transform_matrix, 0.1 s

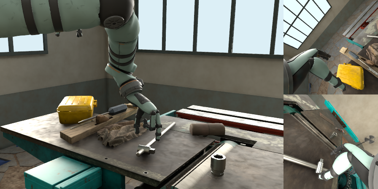R 493 -403 61, -2 0 -100, -16 -99 0, 44, tips 13 1 105, 12 78 106, 5 37 62. L 561 -18 333, 0 0 -100, -100 0 0, 81, tips 13 10 103, 18 -89 104, 3 -90 105. Camera -136 -827 325, 80 57 -20, 58 -82 1
right matrix: 0.987 -0.158 -0.015 0.493 -0.158 -0.987 0.002 -0.403 -0.015 0.000 -1.000 0.061; gripper: 0.044; thumb: 0.013 0.001 0.105; index: 0.012 0.078 0.106; middle: 0.005 0.037 0.062
left matrix: 0.000 -1.000 -0.002 0.561 -1.000 0.000 0.002 -0.018 -0.002 0.002 -1.000 0.333; gripper: 0.081; thumb: 0.013 0.010 0.103; index: 0.018 -0.089 0.104; middle: 0.003 -0.090 0.105

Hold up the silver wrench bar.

right matrix: 0.923 -0.385 -0.015 0.494 -0.385 -0.923 0.007 -0.403 -0.017 0.000 -1.000 0.066
left matrix: 0.000 -1.000 -0.001 0.561 -1.000 0.000 0.001 -0.018 -0.001 0.001 -1.000 0.333
